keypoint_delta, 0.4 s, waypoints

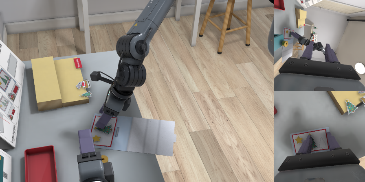R -94 889 905, -44 90 5, 13 0 99, 52. L -104 670 601, -22 0 98, 0 -100 0, 41. Camera 911, 1 65 76, 100 -2 0

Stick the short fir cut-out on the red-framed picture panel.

R487451514500501504511503502 L500500500
